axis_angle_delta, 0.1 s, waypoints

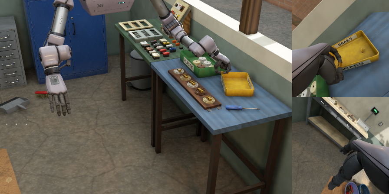R 592 -425 998, 0 0 -100, 100 0 0, 96, tips 15 -12 123, 26 105 124, 5 106 125, -16 106 122, -40 102 103. L 388 557 845, -1 -1 -100, -22 -97 1, 2, tips 13 -34 107, 22 -58 110, 5 -45 63, -12 -43 55, -28 -41 51. Base. Camera 1955 -669 1820, -78 36 -50, 42 91 0

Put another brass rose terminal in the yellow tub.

right position: 0.0 0.0 0.0; rotation: 0.90 0.41 0.12 0.1
left position: 7.4 4.4 -0.3; rotation: 0.09 -0.17 -0.98 2.4; gripper: 0.0; thumb: 0.7 -1.9 -1.0; index: -0.2 2.1 -1.5; middle: 0.0 0.0 0.0; ring: 0.0 0.1 0.1; little: 0.0 0.1 0.1
base: 0.0 0.0 0.0
